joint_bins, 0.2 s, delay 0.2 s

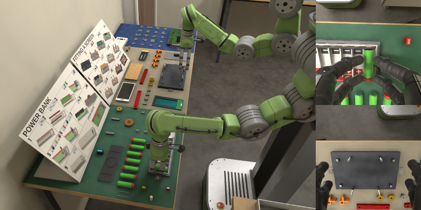R joints 21 -17 65 67 114 154 4, 447 -335 138, 0 0 -100, 0 100 0, 126, tips 18 -74 147, 18 74 147, -18 74 147, -18 -74 147. L joints 12 -8 52 57 136 126 32, 497 284 45, 0 0 -100, 2 100 0, 15, tips 19 15 147, 18 -16 147, -18 -16 147, -18 15 147. Torso joints 756. Base. Camera 433 826 899, 10 -71 -69, -99 -15 1

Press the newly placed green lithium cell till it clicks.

128 128 128 128 128 128 128 255 128 128 128 128 128 128 128 128 128 128 128 128 128 128 128 128 128 128 128 1 128 126 128 128 130 128 128 131 128 128 126 128 128 128 128 128
